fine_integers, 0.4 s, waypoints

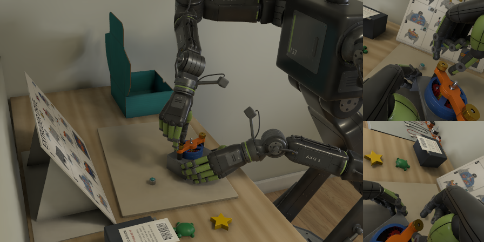R 482 41 911, -1 -1 -100, 65 76 -1, 16, tips 15 25 124, 15 69 125, 6 43 74, -10 40 66, -21 39 59. L 423 49 848, 41 -74 -54, -88 -48 -1, 96, tips 15 15 121, 22 -111 120, 5 -111 124, -11 -103 123, -28 -104 103. Base. Camera 826 994 1529, -30 -83 -48, -95 32 5
48219,4060,91131,-10843,-29435,165,1602,1492,2524,12401,1536,6905,12521,646,4346,7416,-1014,4013,6572,-2123,3910,5935,42338,4917,84840,20583,-12245,11370,9600,1514,1500,12074,2221,-11144,12046,525,-11082,12447,-1140,-10319,12265,-2814,-10353,10270,0,0,0

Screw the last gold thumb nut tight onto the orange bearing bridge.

48486,4213,90841,-4335,-31073,-81,1614,1490,2535,12401,1515,6894,12507,617,4395,7399,-1017,4019,6590,-2115,3975,5859,42324,4919,84802,20574,-12178,11316,9600,1478,400,12274,1976,-9720,12457,478,-9681,12647,-1137,-10272,12282,-2814,-10350,10273,2,-2,-2
